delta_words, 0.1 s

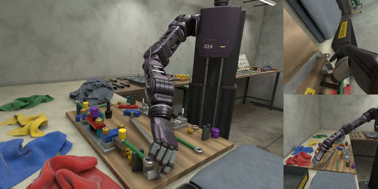R 42 278 376, -39 90 -18, 44 0 -90, 24, tips 13 14 104, 12 64 106, 5 37 62, -8 34 56, -18 33 50. Base. Camera 319, 1 25 97, 100 -3 0

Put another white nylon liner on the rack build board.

R left 1 down 1 tipaway 0 close 8t500505500i500494500m500500500r500500500l500500500 B500500500
